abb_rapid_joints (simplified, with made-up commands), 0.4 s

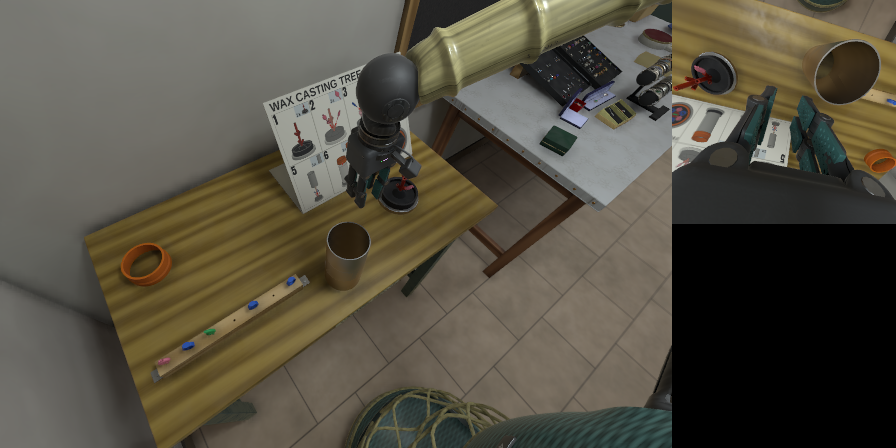R joints 146 35 37 119 123 63 66, 628 -179 230, 4 -4 -100, 19 98 -3, 30. Torso joints 588. Base. Camera 414 147 707, 35 -40 -85, -69 -72 6
MoveAbsJ [146.5,34.8,37.0,119.1,122.9,62.7,65.7], v10, fine, tool0;
g_MoveTo 30.3;
Set_torso [588.1];
Set_base [0.0,0.0,0.0];

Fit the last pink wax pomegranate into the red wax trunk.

MoveAbsJ [140.7,26.1,44.0,112.7,131.8,64.0,68.0], v300, fine, tool0;
Set_base [0.1,0.0,0.0];
